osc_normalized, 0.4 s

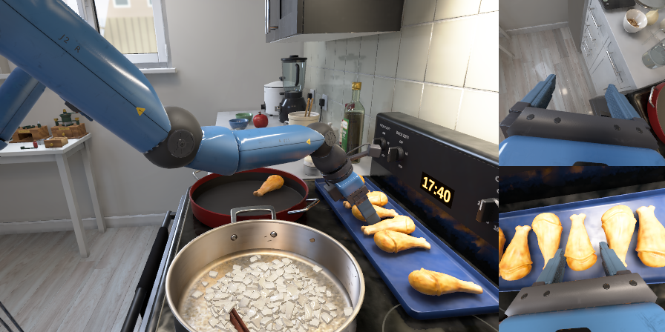R 654 -559 26, 36 -43 -83, -77 -64 0, 64. L 536 213 219, 66 10 -75, 16 -99 0, 94. Base. Camera -43 -671 388, 80 49 -34, 52 -86 -3

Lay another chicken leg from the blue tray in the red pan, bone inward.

[0.000, 0.000, 0.000, 0.000, 0.000, 0.000, -0.25, 0.000, 0.000, 0.000, 0.000, 0.000, 0.000, -1.00, 0.000, 0.000, 0.000]
